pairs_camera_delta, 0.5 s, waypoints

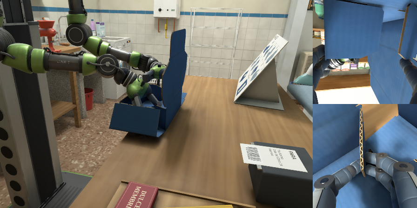R -8 46 750, 46 84 -28, -76 21 -62, 0, tips 0 -8 144, 12 6 145, -12 5 146. L 6 -83 922, -7 52 -85, 100 3 -6, 114, tips 0 66 146, 12 -65 146, -12 -65 147. Base. Camera 1206, 3 -93 -37

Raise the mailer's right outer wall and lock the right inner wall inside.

R: position x=-3 y=+13 z=+5 rotation rx=+0.8 ry=-0.3 rz=+1.3 thumb thumb_x=+0 thumb_y=+22 thumb_z=-12 index index_x=+0 index_y=-17 index_z=-7 middle middle_x=+0 middle_y=-18 middle_z=-9 | L: position x=+2 y=+4 z=+1 rotation rx=+0.1 ry=-0.7 rz=+1.6 grip=-3 thumb thumb_x=+0 thumb_y=+0 thumb_z=+0 index index_x=+0 index_y=+6 index_z=+2 | base forward=+0 left=+1 turn_left=+0.0
